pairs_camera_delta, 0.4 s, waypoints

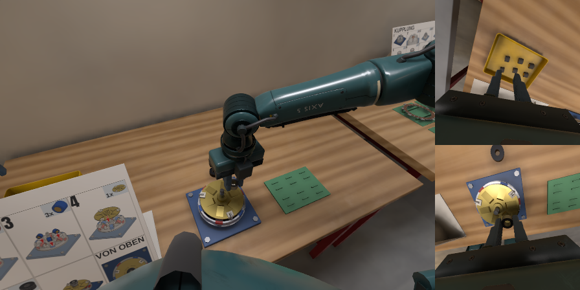R 40 95 506, 0 71 71, 92 -27 27, 23. L -548 69 491, -1 69 72, 83 -40 39, 26. Base. Head -8 45. Camera 564, 0 -70 -71

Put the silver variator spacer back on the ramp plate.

R: position x=-28 y=+8 z=+12 rotation rx=+0.1 ry=-0.2 rz=+0.2 grip=-22 | L: position x=+0 y=+0 z=+0 rotation rx=+0.0 ry=+0.1 rz=+0.0 | base forward=+0 left=+0 turn_left=+0.0
